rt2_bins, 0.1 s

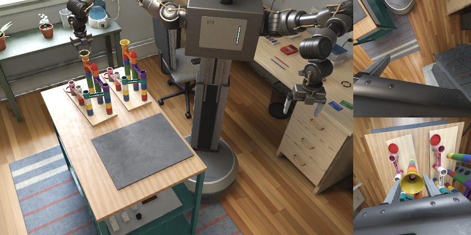R 49 -744 312, -1 -1 -100, -69 72 0, 56. L 539 329 476, 1 0 -100, 0 100 0, 110. Base. Camera 1524 -93 1368, -70 -6 -71, -11 99 3

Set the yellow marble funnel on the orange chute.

0 128 128 125 128 128 128 148 128 128 128 128 128 128 0 128 128 128
